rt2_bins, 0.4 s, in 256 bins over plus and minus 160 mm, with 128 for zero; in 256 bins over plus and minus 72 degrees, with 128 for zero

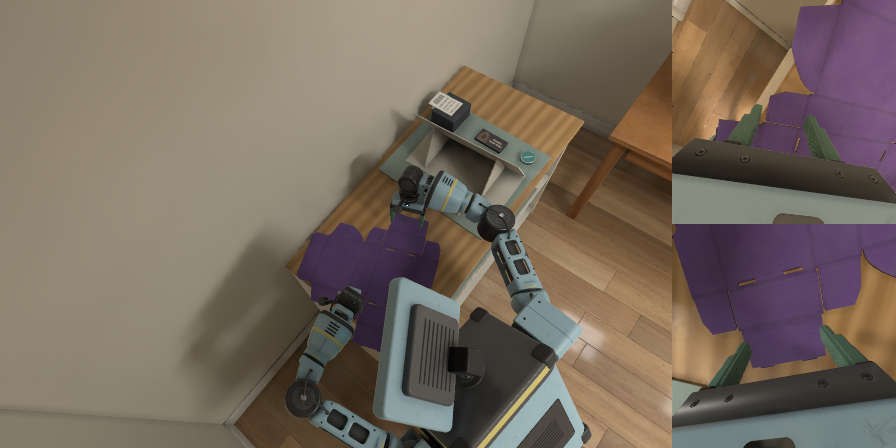R 627 -309 59, -14 28 -95, 89 46 0, 96. L 549 71 63, 23 1 -97, 45 -89 10, 60. Base. Camera 122 207 1562, 41 -20 -89, -68 -72 -16

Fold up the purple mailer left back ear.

0 128 129 109 128 128 128 32 128 128 128 128 128 128 116 128 128 128
